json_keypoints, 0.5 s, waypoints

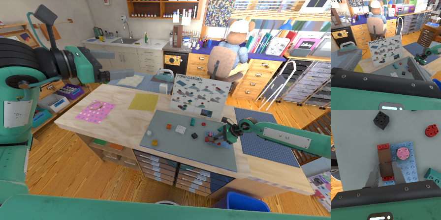R 537 -302 57, 12 46 -88, 97 -26 0, 31. L 485 169 552, 72 -65 -26, -69 -70 -17, 110. Base. Camera 137 4 696, 71 4 -70, 6 -100 0
{"right": {"points": [523.2, -357.0, 163.2, 512.7, -295.8, 57.5, 561.6, -308.7, 57.2]}, "left": {"points": [398.5, 246.8, 582.5, 439.9, 123.7, 540.8, 529.7, 215.1, 562.5]}, "base": [0.0, 0.0, 0.000]}

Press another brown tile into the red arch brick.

{"right": {"points": [523.3, -355.6, 152.3, 517.5, -295.5, 46.6, 557.1, -306.0, 46.4]}, "left": {"points": [398.0, 246.6, 582.5, 439.5, 123.3, 541.0, 529.3, 214.8, 562.7]}, "base": [0.6, -0.4, 0.000]}
